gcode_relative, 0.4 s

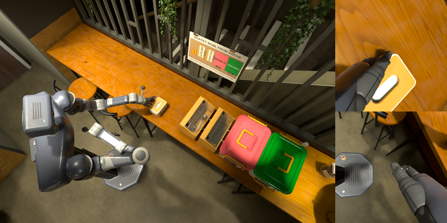R 170 -48 229, -35 -47 -81, 49 64 -59, 30, tips 55 104 74, 27 143 97, 4 154 101, -18 145 97, -40 123 85. L 625 145 109, 70 -60 -39, -11 -62 77, 29, tips 55 -104 74, 26 -141 100, 5 -154 102, -18 -144 98, -40 -123 85. Base. Camera 470 -509 1391, 14 40 -91, 91 -42 -4

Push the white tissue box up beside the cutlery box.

T1 G91 G1 X0.1 Y-0.4 Z0.0 A0.0 B0.0 C0.0 S29.3
T2 G91 G1 X43.9 Y-75.5 Z0.7 A0.0 B0.0 C0.0 S28.6
